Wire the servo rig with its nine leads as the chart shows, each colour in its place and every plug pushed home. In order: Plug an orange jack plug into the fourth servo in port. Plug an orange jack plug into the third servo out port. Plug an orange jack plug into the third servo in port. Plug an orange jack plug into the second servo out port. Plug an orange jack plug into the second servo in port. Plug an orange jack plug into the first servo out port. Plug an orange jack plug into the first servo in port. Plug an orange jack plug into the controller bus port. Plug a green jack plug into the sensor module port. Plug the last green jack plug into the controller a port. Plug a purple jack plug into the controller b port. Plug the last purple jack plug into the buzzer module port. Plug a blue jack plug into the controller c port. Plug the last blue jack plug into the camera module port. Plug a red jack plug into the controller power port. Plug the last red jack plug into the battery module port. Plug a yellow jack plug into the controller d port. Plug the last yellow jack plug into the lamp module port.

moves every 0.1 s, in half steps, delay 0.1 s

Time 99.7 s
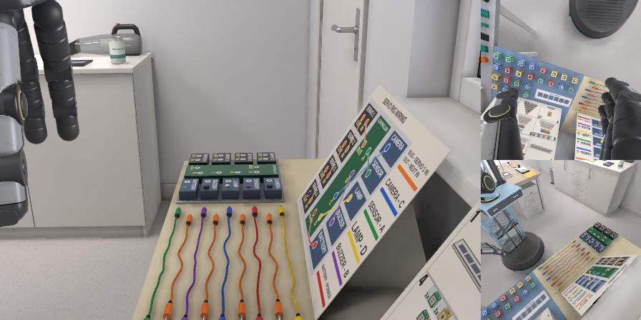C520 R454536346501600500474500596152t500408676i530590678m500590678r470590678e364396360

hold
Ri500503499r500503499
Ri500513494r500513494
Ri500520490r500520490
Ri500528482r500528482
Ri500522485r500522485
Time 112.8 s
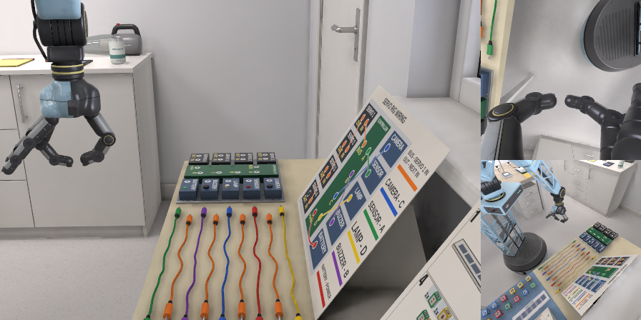C520 R412590493498600499405497470013t500481658i530625656m500517660r470625656e424433421

R503500497 B523500475
B538499460
R503502500 B549498447
R503500497 B556497440
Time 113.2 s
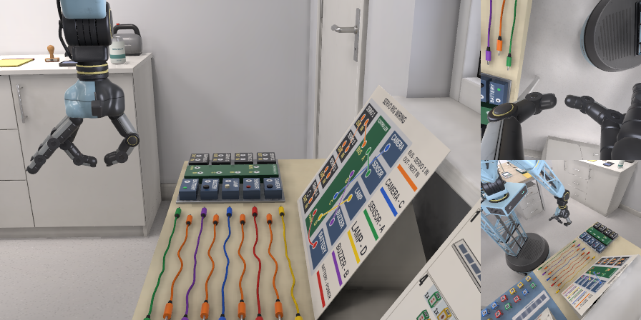C520 R428590490498600499403498478013t500481658i530625656m500517660r470625656e432432419

B558497438
B556497441
B549497449
B538498461
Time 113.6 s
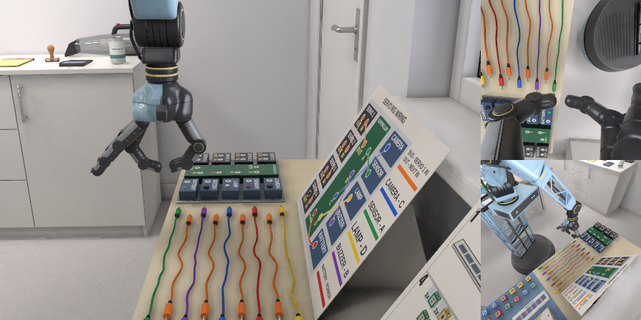C520 R462590481497600500400497495013t500481658i530625656m500517660r470625656e453432409

B524499477
R496498502
R497498503
hold
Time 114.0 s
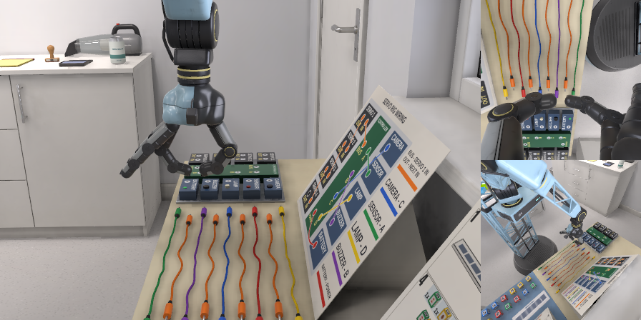C520 R474590477497600500400497501013t500481658i530625656m500517660r470625656e463433404

hold
hold
hold
R500502500
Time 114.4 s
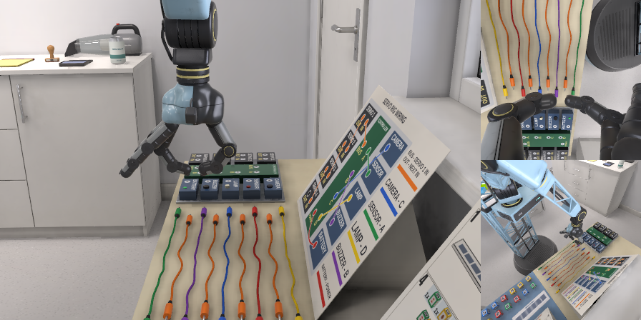C520 R474590477497600500400497501013t500481658i530625656m500517660r470625656e463433405

R500516500e500516500
R500530500e500532500
R500540500e498540499
R500534500e498534499
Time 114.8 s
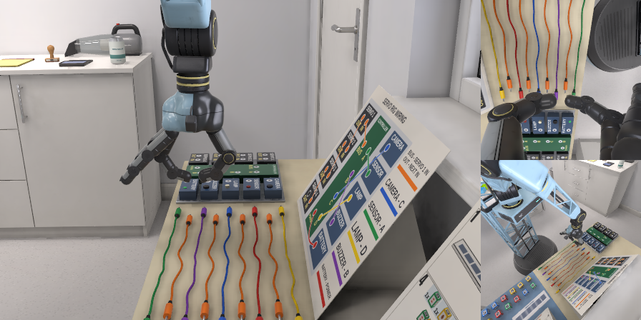C520 R474596477497600500400497501013t500481658i530625656m500517660r470625656e463438405

R500520500e498522499
R500506500
hold
hold
hold
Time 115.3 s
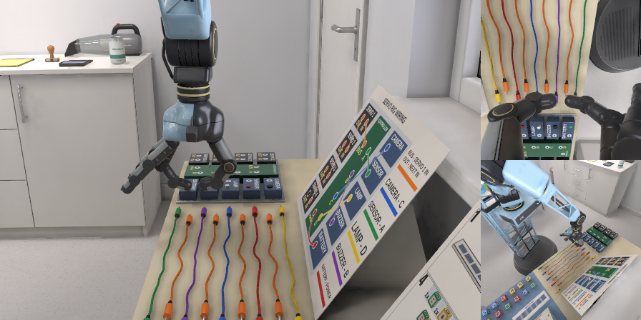C520 R473598477497600500400497501013t500481658i530625656m500517660r470625656e462441405

hold
R500498500
Re493502496
Re487508491
Re484512488
Re484512488
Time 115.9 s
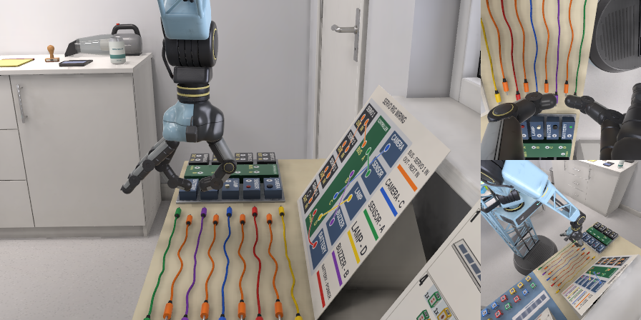C520 R473598477497600500400497501013t500481658i530625656m500517660r470625656e461442404

R500500500e485512490
Re488510492
hold
hold
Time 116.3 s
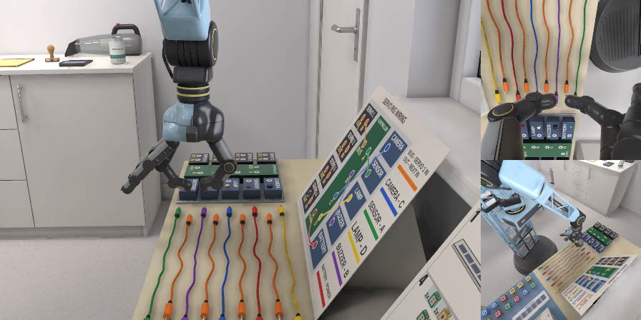C520 R473598477497600500400497501013t500481658i530625656m500517660r470625656e458444402

hold
hold
hold
hold
Re497502497
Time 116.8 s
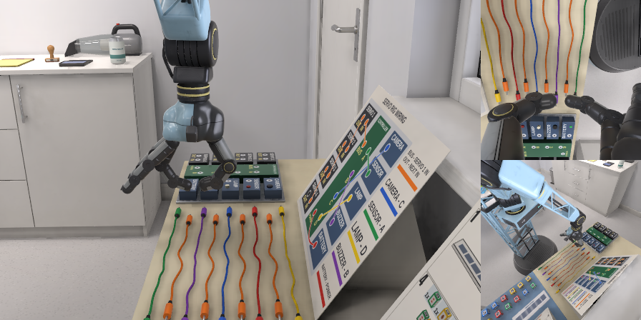C520 R473598477497600500400497501013t500481658i530625656m500517660r470625656e458444402

hold
R500500500e495504496
Re497502497
hold
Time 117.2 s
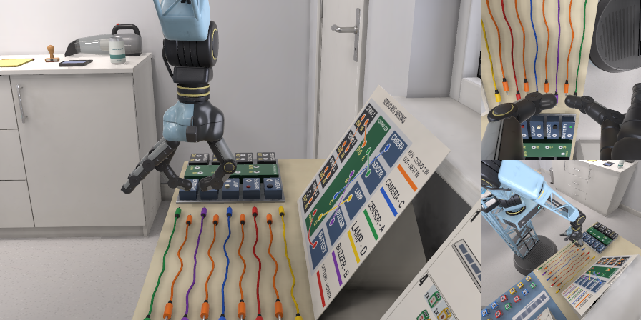C520 R473599477497600500400497501013t500481658i530625656m500517660r470625656e457444401

hold
hold
R489492506
R478486510
R474482512501500498500
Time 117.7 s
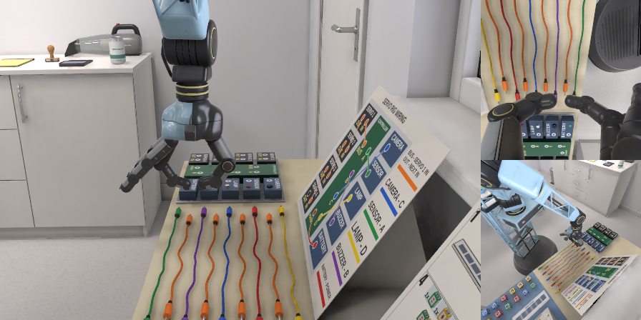C520 R472597478497600500400497501013t500481658i530625656m500517660r470625656e457444402

R478486510
R486492507
R495498503
hold
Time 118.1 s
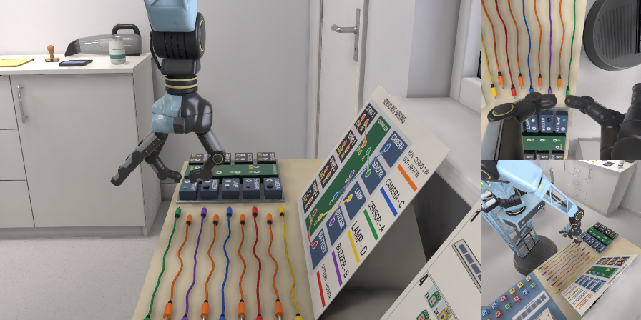C520 R468595479498600500400498501013t500481658i530625656m500517660r470625656e454441403

hold
hold
R500506500
R500512500e499510502
R500512500e497512500
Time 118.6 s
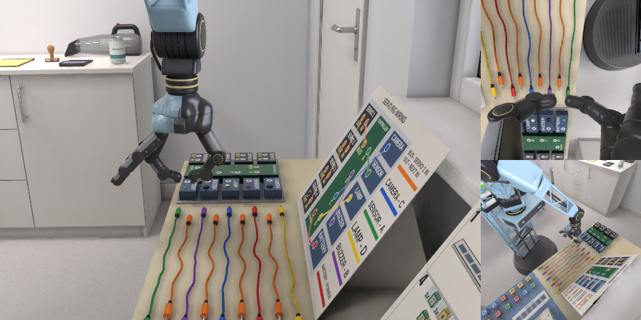C520 R468596479498600500400498501013t500481658i530625656m500517660r470625656e455441403

Re496506499
hold
hold
hold
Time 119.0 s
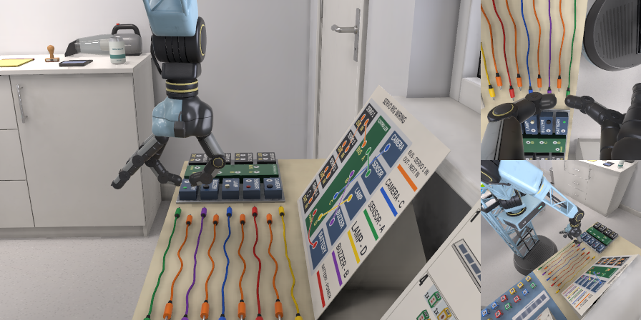C520 R468597479498600500400498501013t500481658i530625656m500517660r470625656e454443403

hold
Re506498502
Re510494506
R500502500e513492509
Re515492510
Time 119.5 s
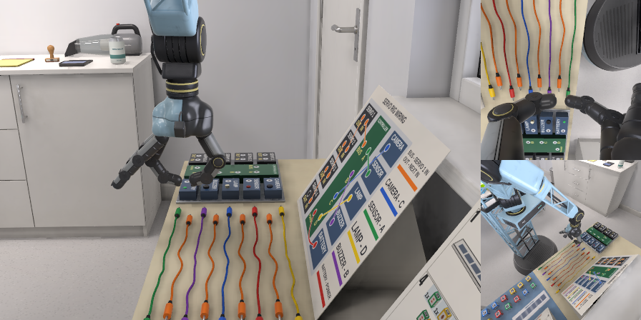C520 R468597479498600500400498501013t500481658i530625656m500517660r470625656e455442404

Re516488512
Re519486514
R498502499e522486517
R498502499498498499500e524484518
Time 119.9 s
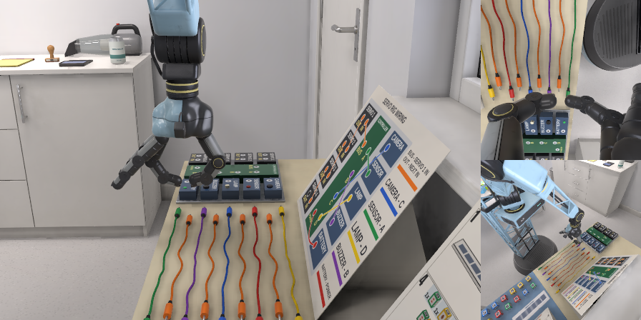C520 R468597479498600500400498501013t500481658i530625656m500517660r470625656e459440406

Re524484518
R500500500e522484517
Re521484516
Re521486516
